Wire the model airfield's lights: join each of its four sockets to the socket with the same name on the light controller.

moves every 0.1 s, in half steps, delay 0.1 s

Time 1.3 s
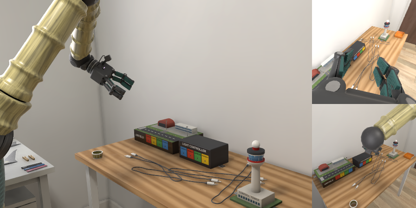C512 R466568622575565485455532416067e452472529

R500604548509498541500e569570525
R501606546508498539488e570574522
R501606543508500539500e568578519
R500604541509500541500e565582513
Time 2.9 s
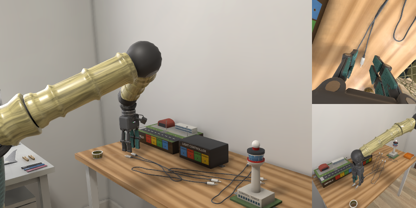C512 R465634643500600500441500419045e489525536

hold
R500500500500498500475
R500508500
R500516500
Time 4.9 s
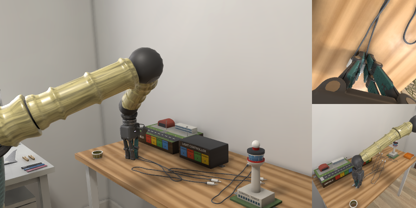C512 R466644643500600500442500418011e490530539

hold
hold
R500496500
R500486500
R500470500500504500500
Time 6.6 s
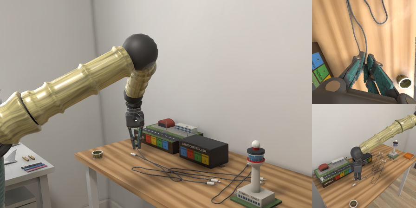C512 R473631644500600500400500502011e486518537

R515496503500554500500e495490503
R517498502500554500500e491488505
R518500503500554500500e491486508
R519500505500554500500e492490509
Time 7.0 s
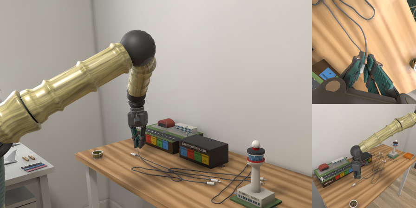C512 R477631644500600500409500542011e484515538

R524500505499554498500e492490509
R527502503500552500500
R531504505500548500500
R541514511500536500500
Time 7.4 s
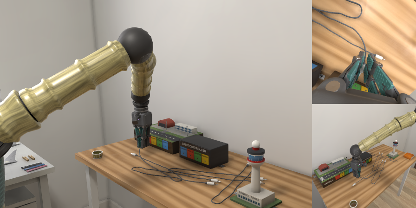C512 R482631645500600500429500570011e483514540

R544526516500522500500
R538530518
R525526516
R516514512e504520511
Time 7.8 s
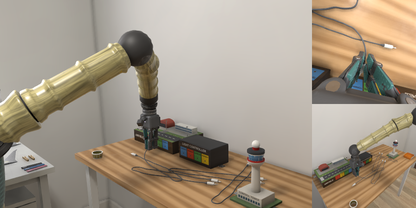C512 R491637649500600500439500579011e483518545

R509506508e504514507
R506504506e502508503
hold
hold
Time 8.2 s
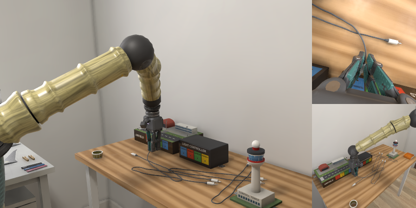C512 R492638650500600500439500579011e484520545

R499496498
R499498498
hold
hold
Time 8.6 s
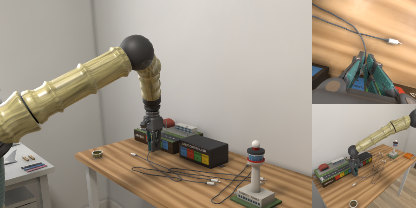C512 R492638650500600500439500579011e484520545

R501500502
R505500504
R508500507
R508500507
R508500507
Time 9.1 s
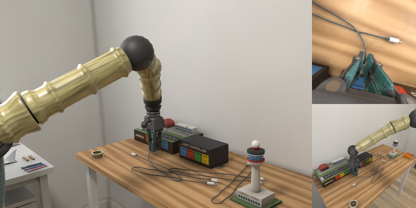C512 R494638651500600500439500579011e484521546

R508500507
R508502507
R508502507
R508500507
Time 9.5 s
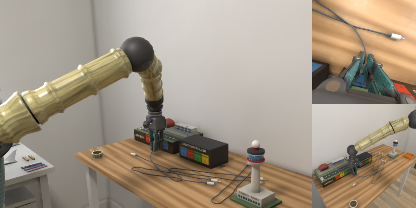C512 R496639653500600500439500579011e484522547

R508498507
R507498508
R508500507
R508500507
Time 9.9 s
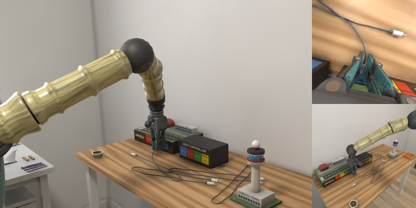C512 R497638654500600500439500579011e484523548

R509500508
R512500509
R513500511
R513500511
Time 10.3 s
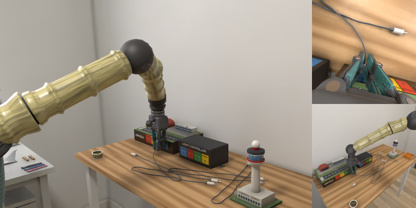C512 R498638655499600500439500579011e483524550

R513500511e503510505
R517500513e503512505
R520500514e501508506
R501502502502500499500
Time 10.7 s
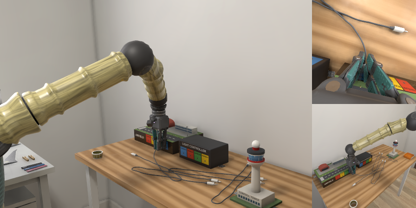C512 R499638655498600498439500579011e484526550

hold
hold
hold
hold
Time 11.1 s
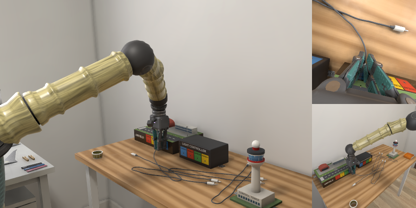C512 R499639655499600499439500579011e484525550

hold
R497500499501500497500
hold
R496498498
hold
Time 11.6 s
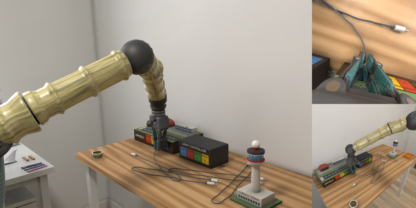C512 R499639655500600500439500579011e483524550

hold
R500498500
hold
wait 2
R499498498500500500513
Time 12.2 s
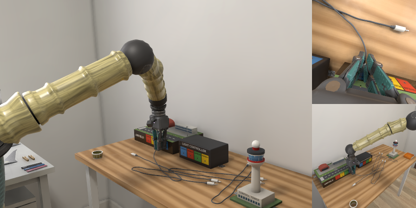C512 R499639655500600500439500579011e483524550

hold
hold
R498500501
R498496501
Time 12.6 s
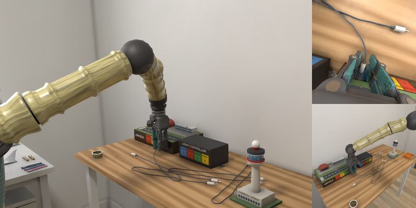C512 R499639655500600500439500579024e483524550

R496488498
R487476494
R471468489500498500500
R462468490500490500520
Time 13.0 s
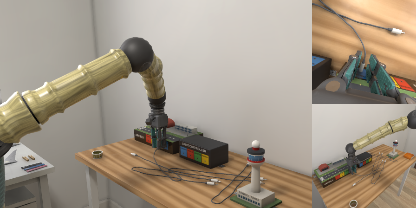C512 R496634654500600500439500579024e483520548

R465480490500478500500
R474490494500464500500e507502484
R479498496501452502500
R484500496501446502500
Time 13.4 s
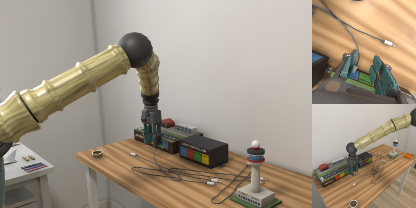C512 R489632652500600500418500557044e483519544

R486498496500444500500
R487498498500442500500e512516489
R488500500502442499500e514518488
R492500498502442499500e512516489
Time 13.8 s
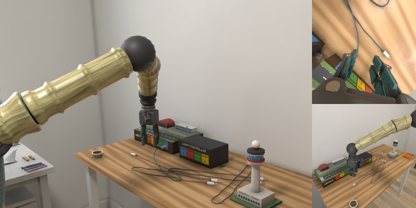C512 R487631652500600501402500517044e486522542

R489498497500442500500
R486500496500444500500
R485500497500444500500e509514492
R482500497500442500500e510516490
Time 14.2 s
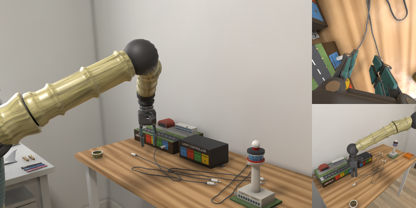C512 R484631651500600501403500475044e488524540

R479500496500442500500e508514491
R468502493502446499500e507508492
R451506491502452499500e503502494
R443510489500460500500e502502499
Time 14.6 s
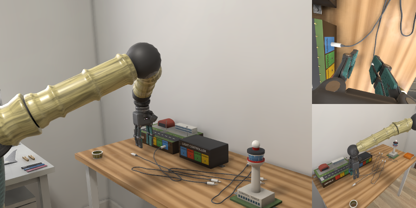C512 R478632650500600501418501443044e489526538

R458512492500476500500
R476512495500490500500
hold
R497502499
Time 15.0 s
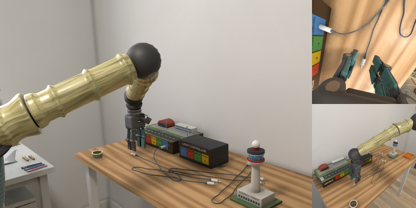C512 R471634648500600501425501434044e489527539

hold
hold
R498506501498500501475
R498516501
R498524501
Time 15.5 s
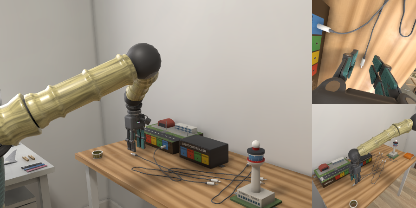C512 R471636648499600500425500434028e489527540

R498526501
R498526501
R497526499
R497522499
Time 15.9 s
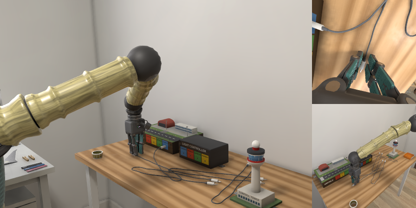C512 R471642648500600500425500434019e489530542

R500516500e504514502
R500508500
R500504500
hold
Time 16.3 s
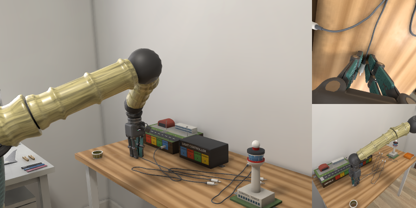C512 R471644648500600500425500434019e489531542

R500504500500500500481
hold
hold
hold
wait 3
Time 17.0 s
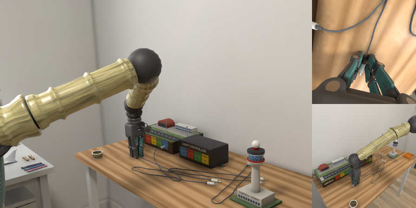C512 R471644649500600500425500434014e489531542

hold
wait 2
R497496499
R499486498
R502470499500502500500
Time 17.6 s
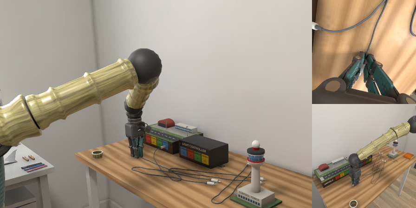C512 R471644648500600500425500434011e489531542

R505458497500508500500
R510458490500522500500e500478479
R519462485500536500500e501478474
R527470478500546500500e502478471
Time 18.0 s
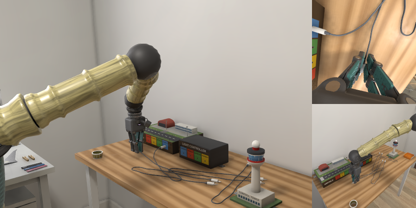C512 R473636647500600501418500443011e489526537

R530478476500552500500e500478472
R534486474500554500500e502482471
R534490471498554501500e501484474
R536494470497552499500e501484477
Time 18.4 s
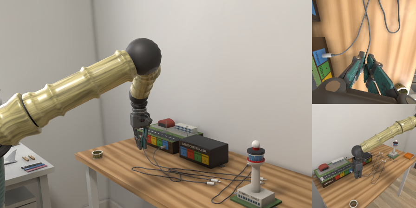C512 R481631641500600501401500483011e490522531

R536498470499552498500e502488476
R536500470500554500500
R537498472500554500500
R539498471500554500500
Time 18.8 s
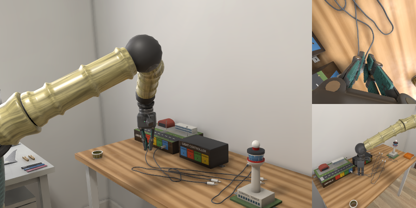C512 R488631635500600501402500518011e490519526

R538500469499554498500e502490476
R539500468499554498500
R541502467500552500500
R542502469500550500500
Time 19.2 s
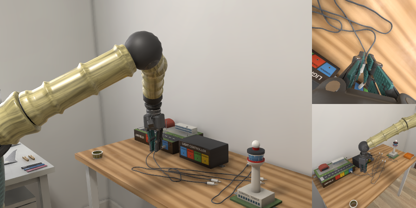C512 R497631628501600501417500556011e490516520

R545504470500546500500e503498477
R548514475500534500500e506510483
R548524484500522500500e509518492
R537526497
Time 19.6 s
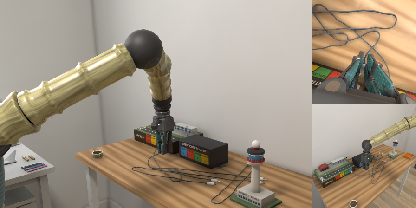C512 R508634622500600501438500579011e491518517

R525522511499502498500
R514514513499500498500
R510508510
hold
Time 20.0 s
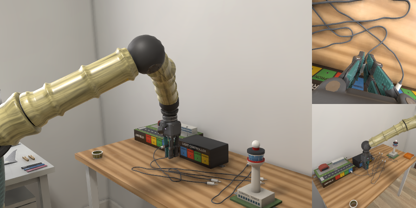C512 R512637624501600500439501579011e492520520

R501500502
hold
hold
hold
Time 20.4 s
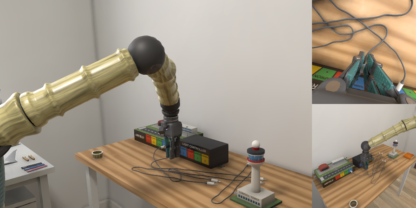C512 R512638624501600500439501579011e492521521

hold
R504498502
R507500505
R510500506
R509502504501500502500
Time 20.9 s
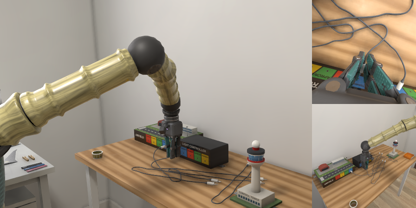C512 R514638625501600500439501579011e492521521

R507500505
R507500505
R508500507
R507500508
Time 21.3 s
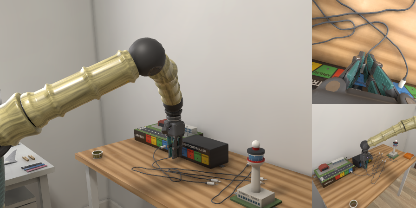C512 R516638626500600501439500579011e492522522

R507498508
R508498507
R508498507e502508503
R508496507e502508503
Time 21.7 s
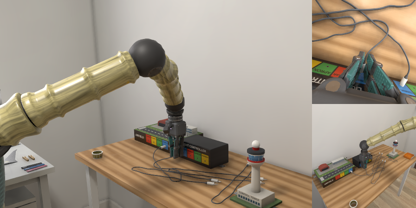C512 R517638627500600500439500579011e492524523

R509498508
R512498509
R512498509
R515498510
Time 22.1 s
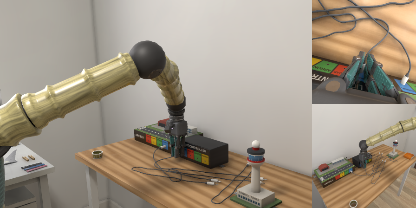C512 R518638628499600500439500579011e493525525

R515498510
R516498512
R520498514
R501502502502500499500
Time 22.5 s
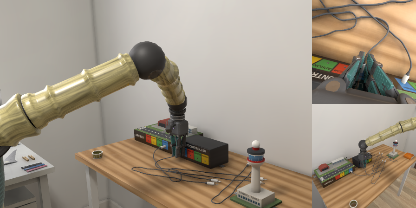C512 R519638629498600499439500579011e493526526

R500500500502500496500
hold
hold
hold
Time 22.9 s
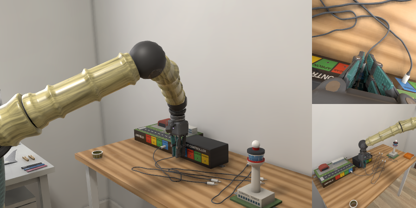C512 R519638629500600500439500579011e492525525

hold
R497496499
R497496499501500497500
hold
hold
